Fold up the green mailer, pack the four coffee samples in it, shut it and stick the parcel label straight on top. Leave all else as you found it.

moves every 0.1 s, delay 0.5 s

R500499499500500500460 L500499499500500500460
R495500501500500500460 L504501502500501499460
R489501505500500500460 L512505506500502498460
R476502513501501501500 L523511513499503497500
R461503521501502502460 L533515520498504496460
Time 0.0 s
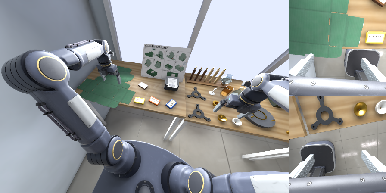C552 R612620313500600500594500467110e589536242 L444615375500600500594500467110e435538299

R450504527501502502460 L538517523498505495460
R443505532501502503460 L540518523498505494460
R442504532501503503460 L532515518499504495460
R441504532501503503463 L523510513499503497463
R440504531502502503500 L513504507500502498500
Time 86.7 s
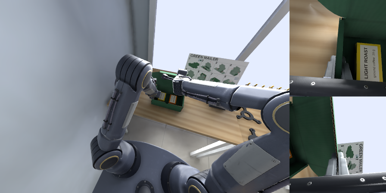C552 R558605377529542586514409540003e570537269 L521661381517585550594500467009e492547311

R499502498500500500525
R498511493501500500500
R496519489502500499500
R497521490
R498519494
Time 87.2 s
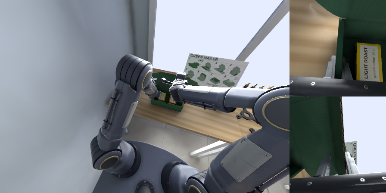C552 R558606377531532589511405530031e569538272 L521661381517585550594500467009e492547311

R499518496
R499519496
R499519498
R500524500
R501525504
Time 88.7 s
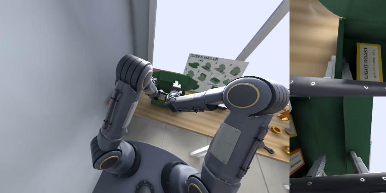C552 R557628377531530590510405528056e567547288 L521661381518585550594500467009e492547311

R494470482
R496466488
R497469493
R498480497
hold
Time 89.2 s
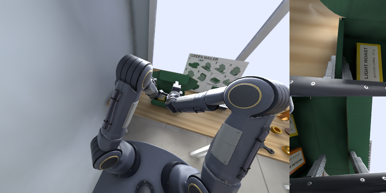C552 R557628376531530590510405529056e567545286 L521661381518585550594500467009e492547311

hold
hold
R500499499
hold
R503498494498499502500 L499503498500500500521
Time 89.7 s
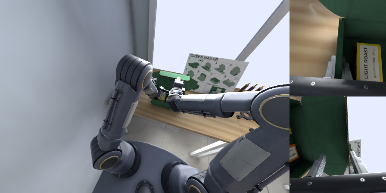C552 R555612369531531590510405529056e568538273 L521661381518585550594500467009e492547311

R509496486495498505500 L500501498
R518494479490496509484 L500498498
R528494477485494514500 L500495498
R529494479484493515500 L500490498
R521493487488494512500 L500485498
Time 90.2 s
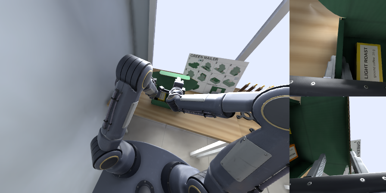C552 R555612369531531590510405529056e568538272 L521661381518585550594500467009e492547311

R513495494492496509500 L499482499499500501500
R511497496493497507500 L499481499
R513498496493497506500 L499480498499500500500
R513497495493497507500 L499480497
R512497495493497507500 L499480498499500500510
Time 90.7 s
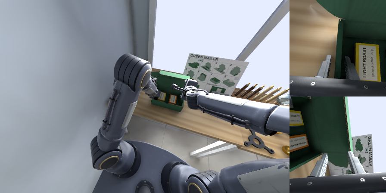C552 R565610359517553583524416548040e578533250 L521659381517585550594500467030e490546310

R514498496491496508500 L498477499498503502500
R517499498488494510500 L495474500497506504500
R518500499487493513500 L494472501497508504500
R519501502486493514500 L492470501496511505500
R521504512484492517500e532523534 L487466502494518509500
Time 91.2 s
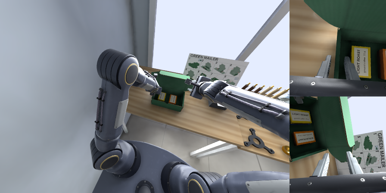C552 R573608357503565576532427561040e582534243 L520649380517586549594500467030e480541308

R524508522480491520500 L482462503492525513500
R524512525480492519500 L482464504491527513500
R519510524483492516500 L484468504492525512500
R516508521485493515500 L484470505493526511500
R513507517488495512500 L486476510494527508500
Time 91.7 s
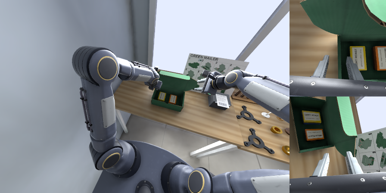C552 R582607356482578560538449577040e592538246 L518636380517589542590504456040e465538308

R510505512491497508500 L489482515494530501500
L496490518496530491500
L501496520497530483500
R499498498 L503500521497530480500
R500500499500500500500 L504503522497530479500
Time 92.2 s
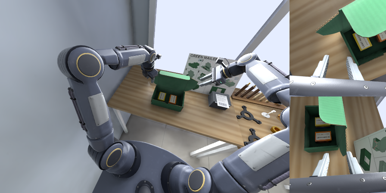C552 R594612368448581528535490593040e607560275 L510617382511597523559512420040e455539310

R500500500 L505504523498530479500
L504503519498526482500
L502502513498519486500
L501501508499512491500
hold
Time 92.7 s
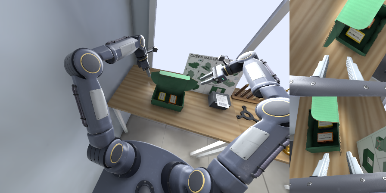C552 R596614372442579520533500594040e607568285 L508612392535594504509501400040e449548322

hold
hold
L500499499
R496504501499500500500 L504504499499500500500
R489516507496499501500 L514516498496500501500
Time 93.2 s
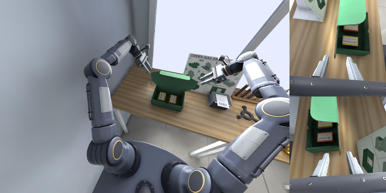C552 R596614372442579520533500594040e607569284 L510614401557580481470499405040e448567339

R483525511495499502482 L520525497495500502482
R482526510 L520526496
R486518504499501500472 L514519494499499500472
R491509500 L508510494
R495504499501500500472 L503504497500500500460
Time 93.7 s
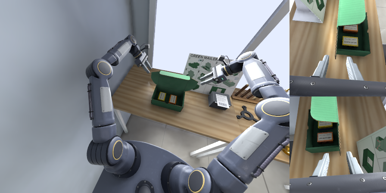C552 R596614372442579520533500594040e607569285 L510614402558579480467500405040e449568340

L501501499
R500500499
hold
R499500497502501499500 L499500496503499499500
R497500491509503497500 L497500491510497497500
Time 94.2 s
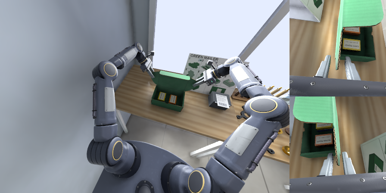C552 R589625376440579516533506594013e605574290 L519625400557579476468494405025e453572343

R495501486515507496500 L496500485515493495500
R493503482517513496500 L495502482516487493500
R492504482517519498500 L496503481515482492500
R491505483514525501500 L497504481511476491500
R491505486510529504500 L499504483506470490500
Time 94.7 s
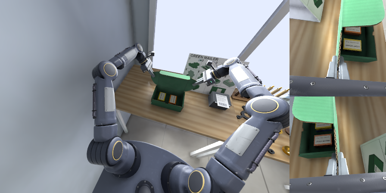C552 R588625376441579517533504594002e606572289 L519626399557579477468496405002e452571342

R490504489506533507500 L502504484501467490500
R489504491503534509500 L504503486498466491500
R488503493502533509500 L506502488496467492500
R488502496501531509500 L508501490495469492500
R489501498500529509500 L509500492495471493500
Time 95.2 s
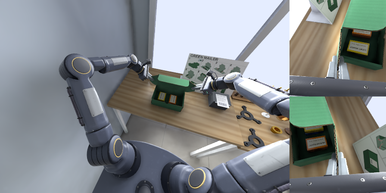C552 R586626369453574549552478582002e609555264 L517627393567574510491522403002e435554325

R489500500500528509500e456482514 L509500493495473494500e543484485
R489500501500527508500e460488515 L510499494496473494500e540489488
R489500502501528508500e465493516 L511500495497472493500e538493492
R489501501503529507500e469497519 L511501494499471492500
R490504498508523504500e483503520 L507504492504477492500
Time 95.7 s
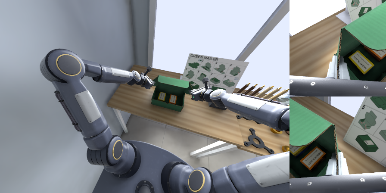C552 R580628364487562577594483529002e597543258 L518629385557563553557516419002e440543313

R492508494513516500500 L503508491510484492500
R495513490520508496500 L499513489518492492500
R496517489524503493500 L497516488524498492500
R496519490526501492500 L497518489526499491500
R496517492523500493500 L498517491523499492500
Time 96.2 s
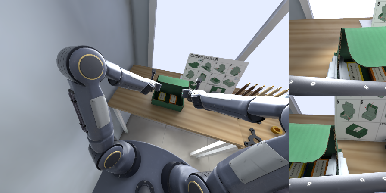C552 R575628364520561577597497477002e577537265 L522629382531561573591503459002e460537306

R497509495513500495500 L499510494514500495500
R498502497
R498499499 L500499498
R498500500500500500500
R499500500
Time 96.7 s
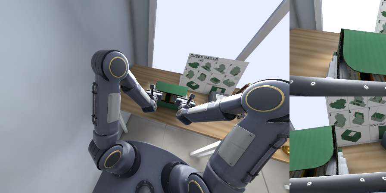C552 R572635359534528590593503464002e575547285 L522636376528528592596497472002e475547320

hold
L500499499500500500516
R499499500
hold
hold
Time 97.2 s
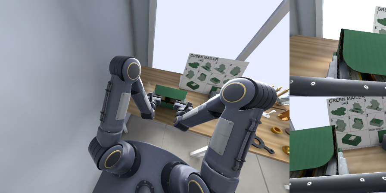C552 R571638358535516592593504464002e573554294 L522638375529516594596496471002e482554326

hold
hold
L499499497
L496497486
L491495474
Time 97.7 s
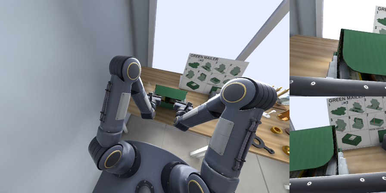C552 R571638358535516592593504464002e573554294 L522638375529516594596496472010e482554326

L486493466
L481493468500501500482
L475493486496503502500
L473493506491505504500
L483492518486508506500e433468471
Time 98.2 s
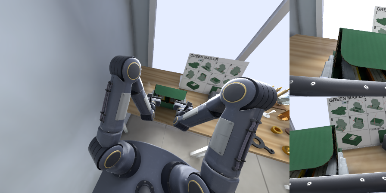C552 R571638358535516592593503464002e573554294 L521638371529516594596496471018e482554325

L495491520482510507500
L501489520481512508500
L502488520479513509500
L500489520479513509500
L502489519478513509500
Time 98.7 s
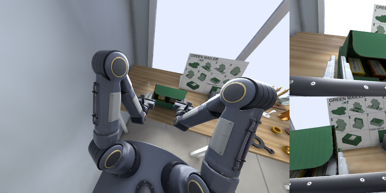C552 R571638358535516592593503464002e573554294 L509634364533526591594497466004e472546319

L506490518477514509500
L512489517476515509500
L520493515474515510500
L531496512473516511500
L539498508473516512500
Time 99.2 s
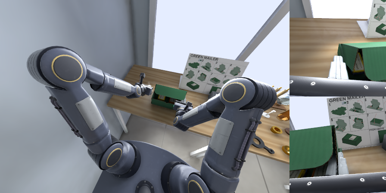C552 R571638358535516592593503464002e573554294 L510629375543557570586497449000e447535301

L541500503475515511500
L539501500478514509500
L537504493486509505500
L537508485
L527510481
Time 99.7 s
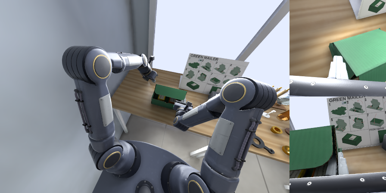C552 R571638358535516592593503464002e573554294 L518625385543587525572484432000e462538307

R500499499501500500516 L513511483
L504507489
hold
hold
hold
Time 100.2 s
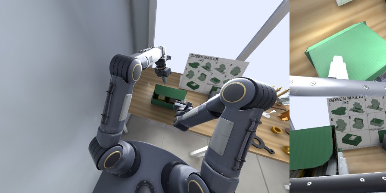C552 R571638358535516592593503464002e573554294 L541628382532594489561471426000e483553323

hold
R499499498
R496497489
R492496478
R488494469
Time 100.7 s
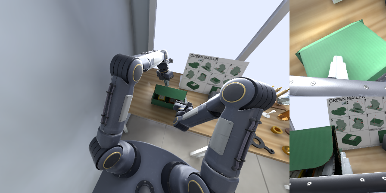C552 R571638358535515592593503464018e573554294 L543630378532594489561471426000e484551321

R485491463499500500517
R480486461490499502500
R474481464480497504500
R466475480479497504500
R459471503483498504500
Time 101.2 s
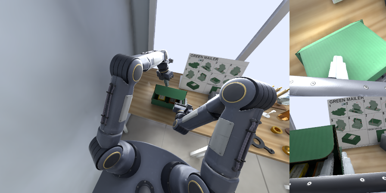C552 R569637352535515592593503464018e572554294 L543630378532594489561471426000e484551321

R458472520487499505500
R464477525491499504500
R474486524495499502500
R483494522
R492499514
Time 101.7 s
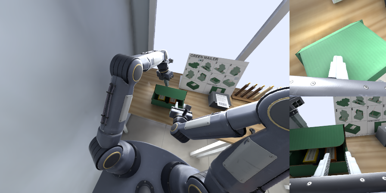C552 R555628337531539587594499467035e570538272 L543630378532594489561471426000e484551322

hold
hold
hold
R500499499
hold
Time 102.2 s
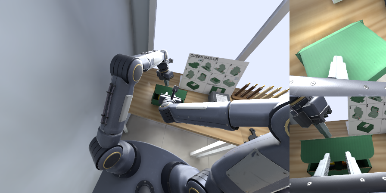C552 R541620349528550582595500468035e567535265 L543630378532594489561470426000e484551321

R500502500
R501510502
R501517502 L500500499
R500518500 L499502497
R499516498 L498504495
R499517498e498508517 L498505494
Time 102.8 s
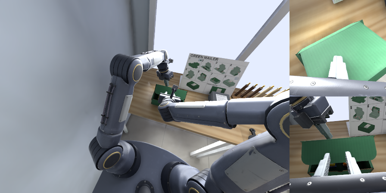C552 R540620350528550582595500468035e567535266 L543630378532594489561471426000e484551321

R500518500 L498505493
R502518504 L498505493
R503516506 L498505493
R502513505 L498506494
R501510503 L498507494
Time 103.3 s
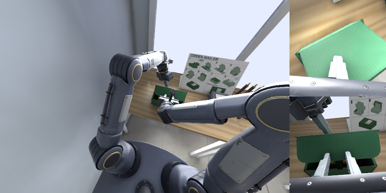C552 R541628351528550582595500468035e564538273 L542631378532594489561471426000e484551321

R500508501 L498508493
R500507499 L498508493
R500506497 L498507494
R499505497 L498507494
R499505496 L498508494
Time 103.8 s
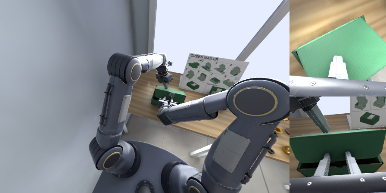C552 R541637353528550582595500468035e563542282 L542634375533594489561471426000e483550320

R498503492 L498509494
R498500483 L498511494
R505497477499497497500 L499512495
R527494481498490490500 L499513496
R547492488496485484500 L499513496
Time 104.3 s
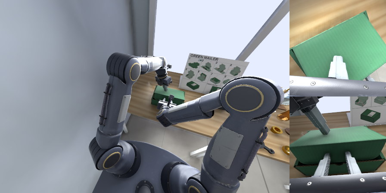C552 R541641352528550582595500468035e562545285 L541638373533594490561471426000e482549320

R557492492495483482500 L499511497
R558492493495482482500 L500508498
R559492493496482482500
R558493493496482482500 L499500500500498502530
R559495493496482481500 L499495504500493504500
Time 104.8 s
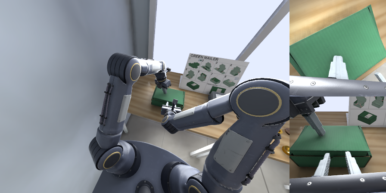C552 R549640344525549584597490478035e564542281 L540644371532594489561471426000e483550320

R557497493497483481500 L498490508500489507500e515499492
R556498493501483480500 L497487511501487509500e518500490
R555499492505484479500 L498486511501486509500e518501491
R555502492507483479500 L497485511501486510500
R557504491507482478500 L497484512501485510500
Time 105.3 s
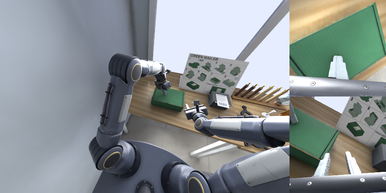C552 R577636341514550585591460508035e584537259 L540646371532594490562471427000e483551321

R558506490507482477500 L497484512501485510500
R556506490508482477500 L496485511501485510500
R556507490508482477500 L496486510500486509500
R551508492507483479500 L497488508500488508500
R534510500505488485500 L498493505
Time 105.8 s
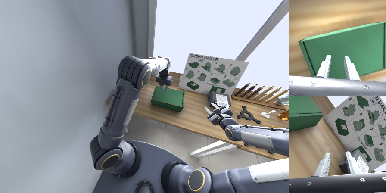C552 R607636337505544590565430530035e596541249 L539640376518598496581483443030e491551317

R518511508503494492500 L498497501500498502500
R506507508501498497500
hold
hold
hold
